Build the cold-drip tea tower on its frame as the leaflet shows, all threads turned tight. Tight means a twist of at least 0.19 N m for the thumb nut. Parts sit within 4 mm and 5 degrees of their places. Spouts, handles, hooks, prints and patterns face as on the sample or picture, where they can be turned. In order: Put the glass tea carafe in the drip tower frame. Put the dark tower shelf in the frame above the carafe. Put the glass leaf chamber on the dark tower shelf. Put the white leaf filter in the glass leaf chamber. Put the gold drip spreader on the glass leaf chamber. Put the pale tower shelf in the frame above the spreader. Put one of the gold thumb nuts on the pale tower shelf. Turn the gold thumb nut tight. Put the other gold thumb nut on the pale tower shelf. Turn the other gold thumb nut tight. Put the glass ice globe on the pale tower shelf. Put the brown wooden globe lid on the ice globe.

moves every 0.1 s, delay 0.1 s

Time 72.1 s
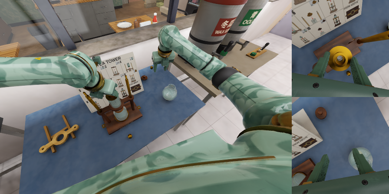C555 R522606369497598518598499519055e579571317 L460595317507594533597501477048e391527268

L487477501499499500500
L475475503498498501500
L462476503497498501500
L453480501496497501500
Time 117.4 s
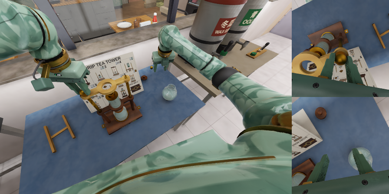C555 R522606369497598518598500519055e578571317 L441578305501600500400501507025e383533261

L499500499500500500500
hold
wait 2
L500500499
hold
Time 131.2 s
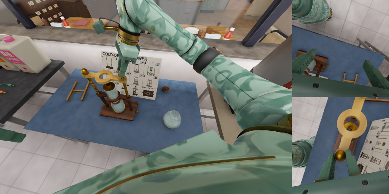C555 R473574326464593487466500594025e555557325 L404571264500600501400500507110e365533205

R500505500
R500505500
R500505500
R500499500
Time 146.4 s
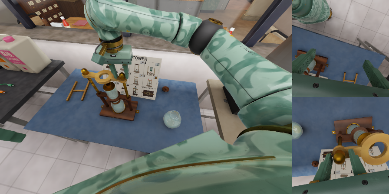C555 R474579326500600499401500486038e544541327 L404570264500600501400500507110e365533205

R500500500500445500500e495514498
R500499500500445499500e498503499
R500499500501446499500e500498500
R500500499501446500500e500500500
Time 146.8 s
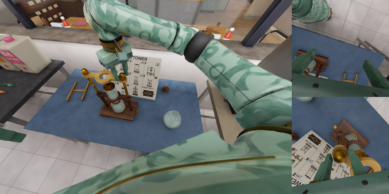C555 R474579326500600499434500425038e543544326 L404571264500600501400500507110e365533205

R500500499500447500500e501500500
R501500500500456500500
R501500500500470500473e500502500
R500500499500494500500
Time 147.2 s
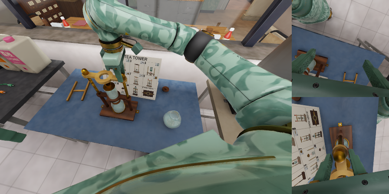C555 R474579326500600500506500400038e543545326 L404571264500600501400500507110e365533205

R500499500500518500500
R500499499500538500500
R500499499500550500500
R500499498499556500500e504481501
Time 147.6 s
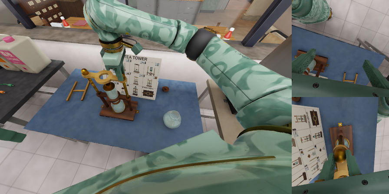C555 R473579327500600500475500403025e544539327 L404571264500600500400500507110e365533205

R500499498499557500500
R500499497500557500500
R500499497500557500500
R500499496499557501500
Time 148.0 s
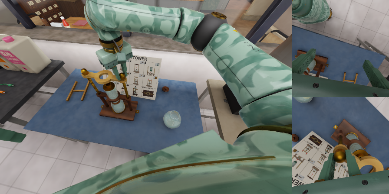C555 R474579327501600500418500443025e545533327 L404571264500600500400500507110e365533204

R499499496499556501500
R499499496499556500500
R498499496499557500500
R498499496499557500500
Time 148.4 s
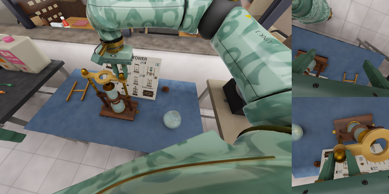C555 R474579327500600499402500521025e546524326 L404570264500600500400500507110e365533204

R497499496500557500500
R497499496500557501500
R496499496500557501500
R496499497499556501500
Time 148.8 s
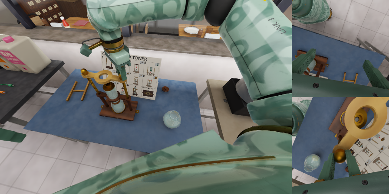C555 R474579327500600499449501586025e546515323 L404570264500600500400500507110e364533205

R496499497499556501500
R496499497500557501500
R496499498500557501500
R496499498500557501500
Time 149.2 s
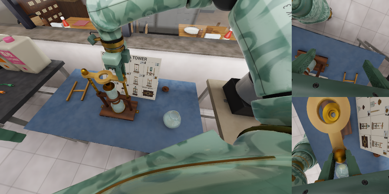C555 R474580326500600499537501593025e544505319 L404570264500600500400500507110e364533205

R496499499500557501500e494485491
R496499499500557501500e497492495
R496499499500557501500e499497498
R497499499500557501500e499497498
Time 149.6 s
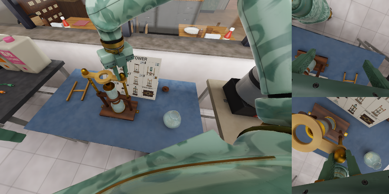C555 R474580326500600499589501545025e542501317 L404570264500600501400500507110e365533205

R497499500500557501500e499499499
R497499500501556501500e498499499
R498499500501555501500
R498499499500550501500
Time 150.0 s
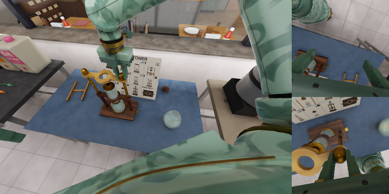C555 R474579326500600500594500466025e542500316 L404570264500600501400500507110e365533205

R498499499500542501500
R498499499500525501500
hold
hold
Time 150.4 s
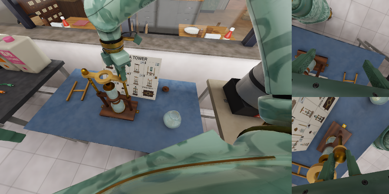C555 R474579326500600500560500420025e539495313 L404570264500600500400500507110e365533205

R500500499500500500500
hold
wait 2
R499499499501486500513
R499499499501471500500
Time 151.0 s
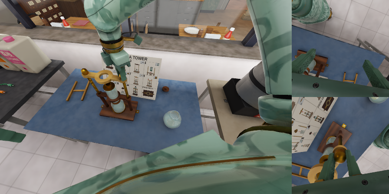C555 R474579326500600499559500419025e539495312 L404570264500600501400500507110e365533205

R499499499500458500500
R500499500500450500500
R501500500500445500500
R501500500500445500500
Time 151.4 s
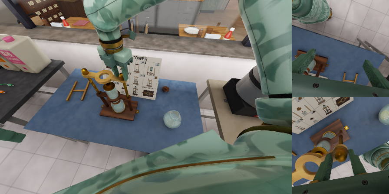C555 R473579326500600500593500463038e542501317 L404570264500600501400500507110e365533205

R500500500500445500500
R500500500500445500500
R500500500500445499500
R501500500500445499500
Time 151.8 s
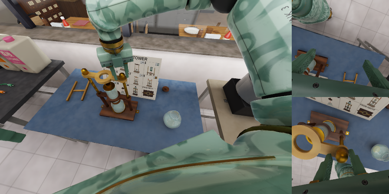C555 R473579326499600499591501542038e545510322 L404570264500600501400500507110e365533205

R501500499500445500500
R500500499500445500500
R500499500500445500500
R500499499500445500500
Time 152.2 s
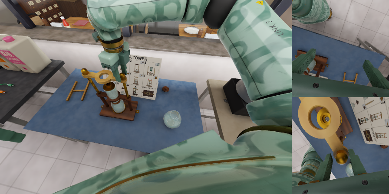C555 R474579326500600499533501594038e546519325 L404570264500600501400500507110e365533205

R501500499501445500500
R501500500501445500500
R500500500500445499500
R500500500500445499500
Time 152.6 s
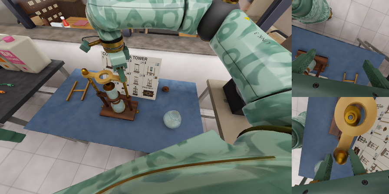C555 R474579326500600499446501584038e546529327 L404570264500600501400500507110e365533205

R500500499500445500500
R500500499500444500500
R500500500501444500500
R500500500501445500500
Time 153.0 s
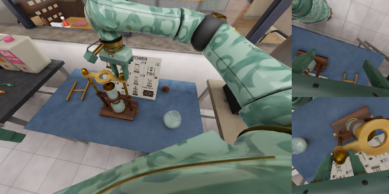C555 R474579326500600499404501528038e545535327 L404570264500600501400500507110e365533205

R500500499500445499500e494521498
R500500499500445499500
R500500500500445500500e497511499
R500500500500445500500e501502500
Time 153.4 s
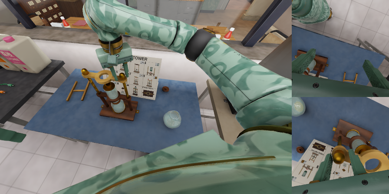C555 R473579326501600500419500442038e543545326 L404571264500600501400500507110e365533205

R501499500500445500500e501501500
R501499499500447500500e501500500
R500500499500456500500
R500500500500470500473e501497501
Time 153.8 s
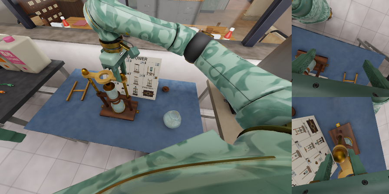C555 R474579326500600500475500403038e543545326 L404571264500600501400500507110e365533205

R500500500500494500500
R500499499500518500500
R501499499500538500500
R501499498500550500500
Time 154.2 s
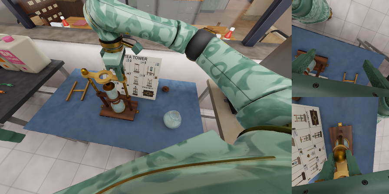C555 R473579326500600500489500401025e543542326 L404570264500600500400500507110e365533204

R501499498500556500500
R500499497500557500500
R500499497500557500500
R500499496500557500500
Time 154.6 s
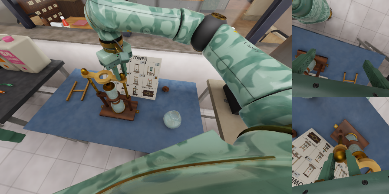C555 R474579327500600500417500444025e545531326 L404570264500600500400500507110e365533204

R499499496499557500500e501483498
R499499495499557500500e501481497
R498499495499557501500e499479496
R498499495499557501500e499480496
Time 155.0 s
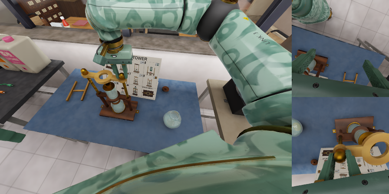C555 R474580327501600500403501522025e546523325 L404570264500600500400500507110e365533204

R498499496500557501500
R497499497499557500500
R497499497499556500500
R497499497500557501500
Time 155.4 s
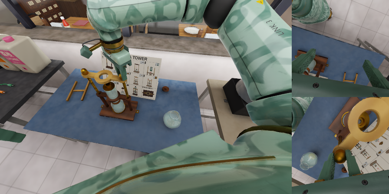C555 R474580327501600499450501586025e545514323 L404570264500600500400500507110e365533205

R497499497500557501500
R497499497500557501500
R497499498500557501500
R497499498500557501500e494477488
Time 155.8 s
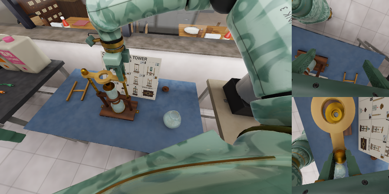C555 R474580326500600499528501596025e544506320 L404570264500600500400500507110e365533205

R497498498500557501500
R497498498500557501500e495488493
R497498498500557501500e499498499
R497498498500557501500e499500500
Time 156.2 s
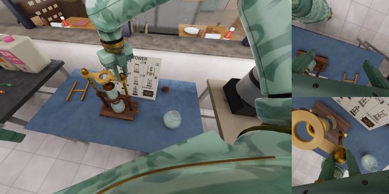C555 R474580326500600499584500554025e542501317 L404570264500600500400500507110e365533205

R497498498500557501500e499499499
R497499499500557501500e499499499
R497499498500557501500e497494496
R497499498501556501500
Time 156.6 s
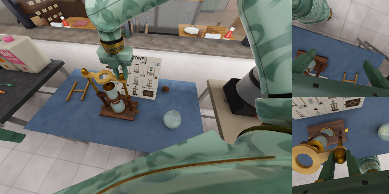C555 R474580326500600499597500475025e542500317 L404570264500600500400500507110e365533205

R498499498501550501500
R498498498500541501500
R498498498500525501500
hold
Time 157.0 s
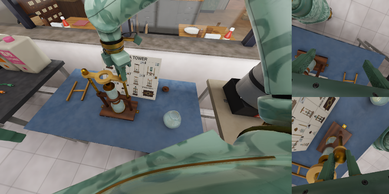C555 R474580326500600500553500415025e539494312 L404571264500600500400500507110e365533205

hold
hold
R500499499500500500500
hold
hold
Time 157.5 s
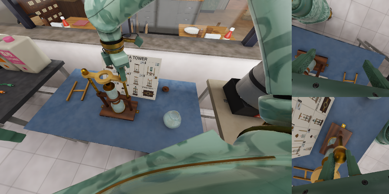C555 R474580327500600500551500414025e539494312 L404570264500600501400500507110e365533205

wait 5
R499499499500487500513
R498499498500472500500
R499499499500458500500
R500499500500449500500
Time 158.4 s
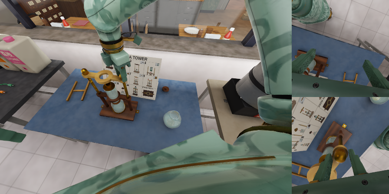C555 R474580326500600500566500425038e540496314 L404570264500600501400500507110e365533205

R501500500500444500500
R501500500500443500500
R500500499500444499500
R500500499500444499500
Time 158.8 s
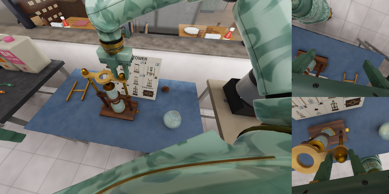C555 R474580326499600500600501494038e544505319 L404570264500600501400500507110e365533205

R500500500500443499500
R501500500500443500500
R501500500500444500500
R500500499500444499500
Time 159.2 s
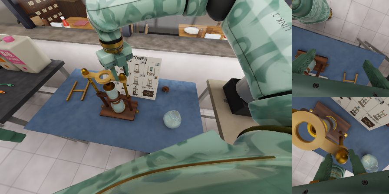C555 R474580326500600499565501576038e546517324 L404570264500600501400500507110e365533205

R500500499500444499500
R500500500500444499500
R501500500500444500500
R501500500500443500500
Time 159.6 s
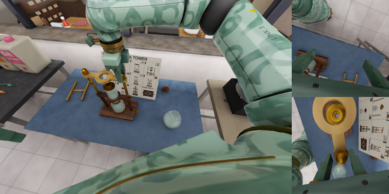C555 R474580326501600499499501600038e546523326 L404571264500600501400500507110e365533205

R500500499500443499500
R500499499500444499500
R500499499500444500500
R500500500500445500500
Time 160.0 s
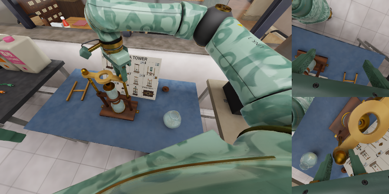C555 R474580326501600499419501559038e545533327 L404571264500600501400500507110e365533205

R500500500500455499500
R500500500501469499473
R500500499500494500500
R500500499500518501500
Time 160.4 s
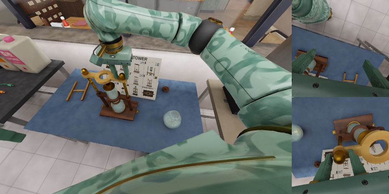C555 R474580326501600500400501506027e545537327 L404570264500600501400500507110e365533205

R498500499500538501500e502489500
R498500499500551501500
R499500499500557501500
R499500499500559501500
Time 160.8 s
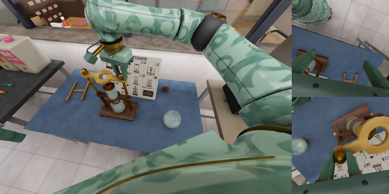C555 R474580326501600500419501559025e545531327 L404570264500600501400500507110e365533205

R499499499500558500500
R499499499500556500500e501481497
R499499499500546501500
R499499498500537501500
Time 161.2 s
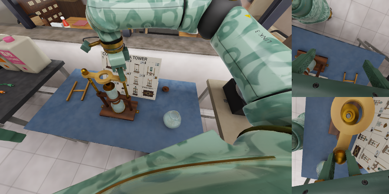C555 R474580326501600499479501598025e546524326 L404570264500600500400500507110e365533205

R500499499500532500500
R501499498500531500500
R500499498500530500500
R500499498500529500500
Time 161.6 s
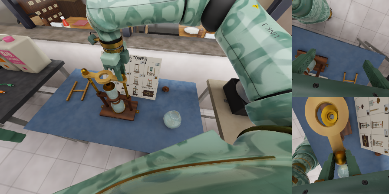C555 R474580327500600499533501594026e546518324 L404570264500600500400500507110e365533205

R500499497500519500500
R500499497
hold
R500499497500500500500
